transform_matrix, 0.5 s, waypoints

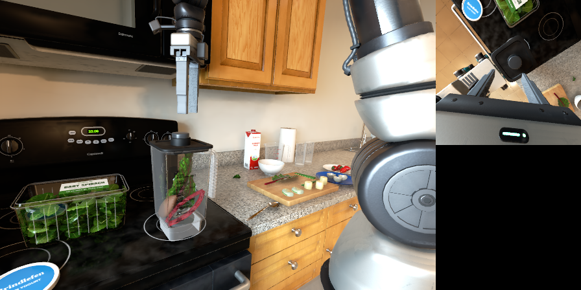R 465 75 358, 1 0 -100, 72 -69 0, 76. Camera -67 331 372, 82 -54 -18, -55 -84 4
matrix: 0.691 0.723 0.005 0.465 0.723 -0.691 0.001 0.075 0.004 0.003 -1.000 0.358; gripper: 0.076

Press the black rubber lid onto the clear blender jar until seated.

done
